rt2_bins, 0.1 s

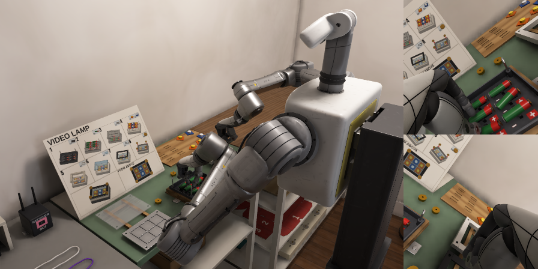R 505 -169 118, 0 0 -100, 100 0 0, 0, tips 22 47 87, 19 51 134, 7 47 80, -11 43 71. L 493 58 57, 0 0 -100, -100 0 0, 4, tips 16 -37 134, 17 -66 136, 7 -47 76, -11 -44 70. Base. Camera -246 914 830, 56 -70 -45, -78 -63 1

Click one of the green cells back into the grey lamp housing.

0 128 128 128 128 128 128 255 128 128 128 128 128 128 128 128 128 128 128 128 128 128 128 128 128 128 244 128 129 128 128 128 128 128 128 129 128 128 129 128 128 128
